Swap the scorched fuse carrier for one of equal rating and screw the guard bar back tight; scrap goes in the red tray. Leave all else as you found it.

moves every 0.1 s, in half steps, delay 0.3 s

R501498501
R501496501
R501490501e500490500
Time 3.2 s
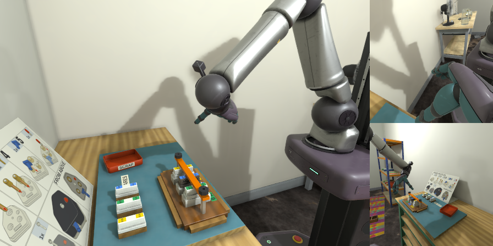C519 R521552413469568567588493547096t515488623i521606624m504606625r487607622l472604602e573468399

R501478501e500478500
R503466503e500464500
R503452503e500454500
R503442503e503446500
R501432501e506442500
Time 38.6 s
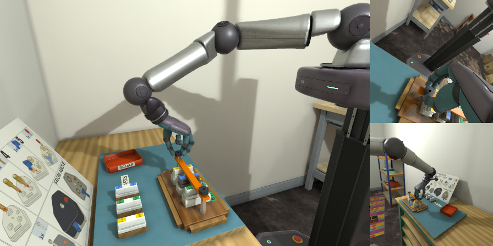C519 R491578401500600500595500531018t515531624i524563625m506564625r490543556l478542551e532489434

hold
R501498501
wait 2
R503490506500536500500
R504484513500574500500e519510540
R507482530500606500500e533518568
R509486547500620500500
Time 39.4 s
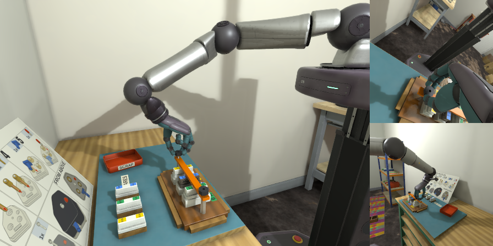C519 R491577401500600500595500531018t515531624i524563625m506564625r490543556l478542551e532489434

R511492557499626499500
R511496560499628499500
R509502552499628499500e586510609
R508508545500628500500e595512606
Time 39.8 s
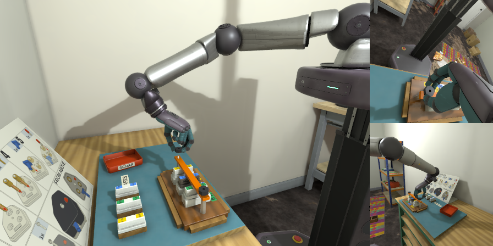C519 R492575404499600501599501486018t515531624i524563625m506564625r490543556l478542551e536491443

R507520538500628500500
R507532535499628501500
R505550534499628501500
R505562534499628501500e602514571
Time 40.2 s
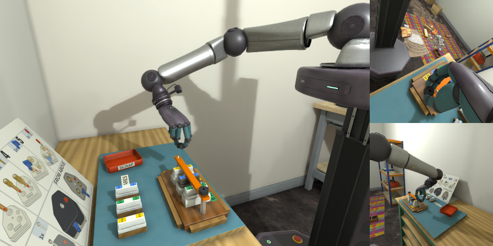C519 R493576413500600501568500426018t515531624i524563625m506564625r490543556l478542551e548492460

R504570533499628501500e588508556
R505570528499626501500e573494543
R505564523500624500500
R504556516500614500500
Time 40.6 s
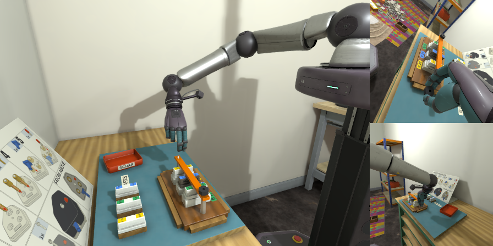C519 R494582419500600501505501400018t515531624i524563625m506564625r490543556l478542551e564493473

R503548509500586503500
R503538503500554503500
R504524501
R503512500
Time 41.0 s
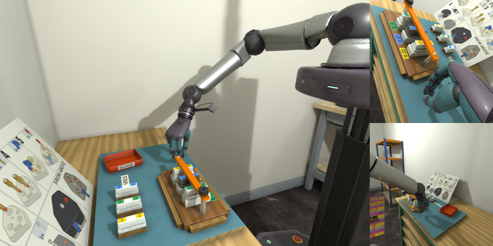C519 R494594423502600500436501423018t515531624i524563625m506564625r490543556l478542551e570487477

hold
hold
hold
hold
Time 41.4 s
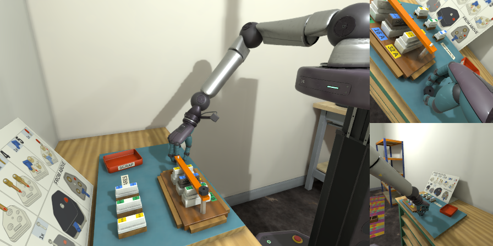C519 R494598423500600500424500435018t515531624i524563625m506564625r490543556l478542551e567484475

hold
R503500497
R501500496t499511497i499495499m500493497
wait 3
R501498499t501508498i500497499m500495498
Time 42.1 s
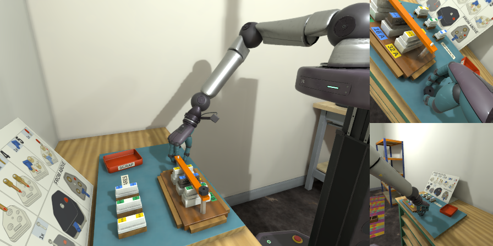C519 R494598423500600500424500435018t515531624i524563626m506564625r490543556l478542551e567484475

R500498497t500503499i500499499m500498499
Rt500499500i500501500m500501500
R500496497t500497500i500503500m500503500
R501480499500502500500t500495500i500505500m500505500
